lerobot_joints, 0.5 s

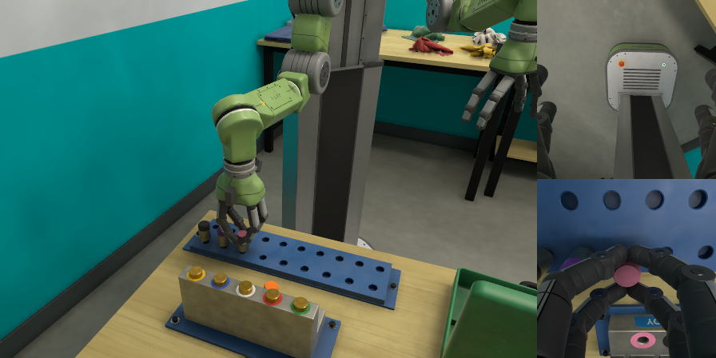R joints 50 -15 18 93 141 117 44, 275 -433 69, 0 0 -100, 69 72 0, 0, tips 19 -6 147, 18 8 147, -18 7 148, -18 -7 147. L joints -18 -46 87 74 114 154 -138, 374 103 283, 0 0 -100, 0 -100 0, 126, tips 18 74 147, 18 -74 147, -18 -74 147, -18 74 147. Torso joints 791. Base. Camera 904 -634 595, -79 33 -51, 39 92 -1
{"right_j1.pos": 50.4, "right_j2.pos": -15.4, "right_j3.pos": 17.6, "right_j4.pos": 93.0, "right_j5.pos": 140.8, "right_j6.pos": 116.9, "right_j7.pos": 44.3, "right_grip.pos": 0, "right_thumb_x.pos": 18.6, "right_thumb_y.pos": -5.8, "right_thumb_z.pos": 147.2, "right_index_x.pos": 18.4, "right_index_y.pos": 8.5, "right_index_z.pos": 146.8, "right_middle_x.pos": -18.4, "right_middle_y.pos": 6.8, "right_middle_z.pos": 147.7, "right_ring_x.pos": -18.4, "right_ring_y.pos": -7.2, "right_ring_z.pos": 147.4, "left_j1.pos": -17.8, "left_j2.pos": -46.0, "left_j3.pos": 87.2, "left_j4.pos": 74.0, "left_j5.pos": 114.5, "left_j6.pos": 154.3, "left_j7.pos": -137.7, "left_grip.pos": 100, "left_thumb_x.pos": 18.4, "left_thumb_y.pos": 74.0, "left_thumb_z.pos": 146.6, "left_index_x.pos": 18.4, "left_index_y.pos": -74.1, "left_index_z.pos": 146.5, "left_middle_x.pos": -18.4, "left_middle_y.pos": -74.1, "left_middle_z.pos": 146.5, "left_ring_x.pos": -18.4, "left_ring_y.pos": 74.1, "left_ring_z.pos": 146.5, "t1.pos": 791.3, "forward.pos": 0.0, "left.pos": 0.0, "turn_left.pos": 0.0}

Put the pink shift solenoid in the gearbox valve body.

{"right_j1.pos": 50.4, "right_j2.pos": -16.5, "right_j3.pos": 20.0, "right_j4.pos": 94.8, "right_j5.pos": 138.1, "right_j6.pos": 121.6, "right_j7.pos": 41.5, "right_grip.pos": 0, "right_thumb_x.pos": 18.7, "right_thumb_y.pos": 13.4, "right_thumb_z.pos": 136.3, "right_index_x.pos": 18.4, "right_index_y.pos": -18.5, "right_index_z.pos": 131.6, "right_middle_x.pos": -18.4, "right_middle_y.pos": -20.9, "right_middle_z.pos": 130.6, "right_ring_x.pos": -18.4, "right_ring_y.pos": 19.6, "right_ring_z.pos": 131.3, "left_j1.pos": -17.8, "left_j2.pos": -46.0, "left_j3.pos": 87.2, "left_j4.pos": 74.0, "left_j5.pos": 114.5, "left_j6.pos": 154.3, "left_j7.pos": -137.7, "left_grip.pos": 100, "left_thumb_x.pos": 18.4, "left_thumb_y.pos": 74.0, "left_thumb_z.pos": 146.6, "left_index_x.pos": 18.4, "left_index_y.pos": -74.1, "left_index_z.pos": 146.5, "left_middle_x.pos": -18.4, "left_middle_y.pos": -74.1, "left_middle_z.pos": 146.5, "left_ring_x.pos": -18.4, "left_ring_y.pos": 74.1, "left_ring_z.pos": 146.5, "t1.pos": 791.4, "forward.pos": 0.0, "left.pos": 0.0, "turn_left.pos": 0.0}
